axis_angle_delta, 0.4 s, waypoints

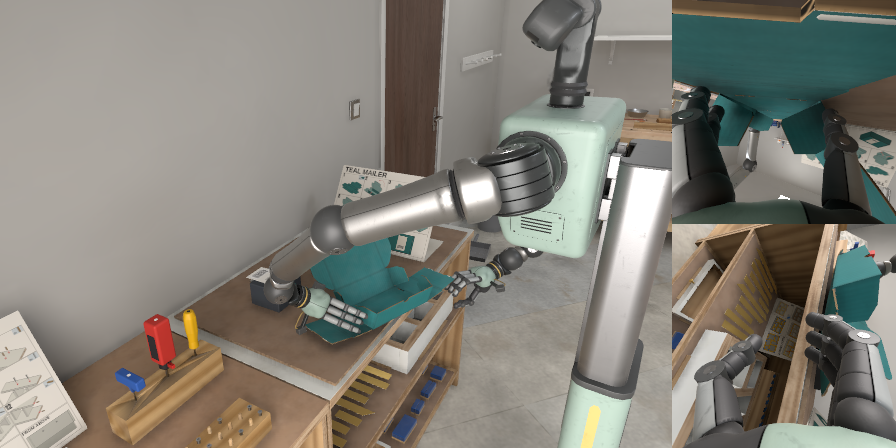R 337 -252 802, 48 79 -37, 19 32 93, 51, tips 0 -35 145, 23 33 147, 0 33 147, -23 32 147. L 543 91 868, -34 -73 -59, 93 -34 -11, 117, tips 0 58 152, 23 -85 141, 0 -77 145, -23 -101 129. Base. Camera -132 1039 1654, 54 -74 -40, -82 -58 -3

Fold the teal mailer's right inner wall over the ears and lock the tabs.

right position: -2.0 2.5 5.3; rotation: -0.68 -0.25 0.69 24.1; gripper: 5.1; thumb: 0.0 0.0 0.0; index: 0.0 0.0 0.0; middle: 0.0 0.0 0.0; ring: 0.0 0.1 0.0
left position: 0.0 0.0 0.0; rotation: -1.00 -0.01 0.07 0.1; gripper: 11.6; thumb: 0.0 0.0 0.0; index: 0.0 0.1 0.0; middle: 0.0 0.0 0.0; ring: 0.0 0.0 0.0
base: 0.0 0.0 0.0
